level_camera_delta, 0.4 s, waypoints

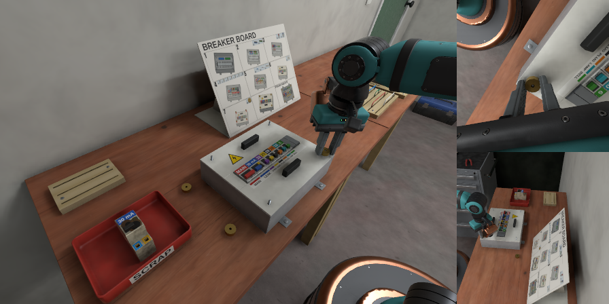R 264 375 451, 0 100 0, -100 0 -5, 24. Base. Camera 460, 2 66 75, 100 -3 0

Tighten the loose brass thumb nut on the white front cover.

R500500500500591500477 B500500500
